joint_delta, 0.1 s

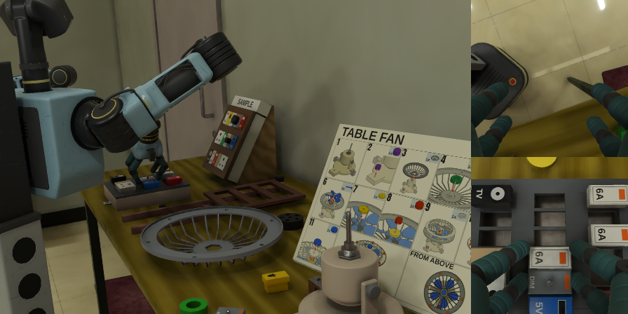R joints 125 32 -124 133 83 -38 133, 367 -3 74, 23 40 -89, 87 -50 0, 36, tips 19 -26 131, 19 26 131, -19 28 131, -19 -28 131. L joints 121 80 -105 136 107 -112 -84, 292 313 150, -17 20 -97, 77 64 0, 77, tips 19 47 131, 19 -46 131, -19 -47 131, -19 47 131. Torso joints 597. Base. Camera -727 -1148 481, 78 58 -23, 59 -81 -6

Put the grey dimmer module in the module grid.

R493497496498488504508501t500500500i500500500m500477493r500522494 L500499500499500500500499t500500500i500500500m500500500r500499500 B500500500
